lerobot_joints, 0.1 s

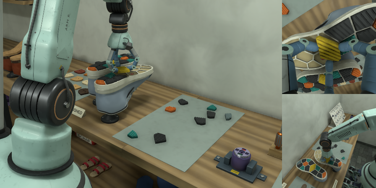R joints -26 5 110 -6 55 -101, 360 177 181, 0 0 -100, -64 77 0, 43, tips 0 -31 134, 27 14 133, -23 14 132. Torso joints 184. Base. Camera -301 -620 542, 63 66 -41, 72 -70 0
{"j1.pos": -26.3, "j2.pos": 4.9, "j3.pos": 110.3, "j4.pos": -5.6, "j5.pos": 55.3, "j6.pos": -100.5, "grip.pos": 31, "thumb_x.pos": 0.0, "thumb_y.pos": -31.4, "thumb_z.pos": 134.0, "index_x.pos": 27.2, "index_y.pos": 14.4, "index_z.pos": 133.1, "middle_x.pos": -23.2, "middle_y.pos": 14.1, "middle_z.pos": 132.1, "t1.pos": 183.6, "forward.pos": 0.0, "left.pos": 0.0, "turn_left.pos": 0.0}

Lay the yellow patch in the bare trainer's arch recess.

{"j1.pos": -26.4, "j2.pos": 5.2, "j3.pos": 110.1, "j4.pos": -5.6, "j5.pos": 55.3, "j6.pos": -96.9, "grip.pos": 20, "thumb_x.pos": 0.0, "thumb_y.pos": -25.7, "thumb_z.pos": 131.4, "index_x.pos": 16.3, "index_y.pos": 8.0, "index_z.pos": 127.0, "middle_x.pos": -16.0, "middle_y.pos": 12.4, "middle_z.pos": 129.1, "t1.pos": 183.6, "forward.pos": 0.2, "left.pos": 0.1, "turn_left.pos": 0.0}
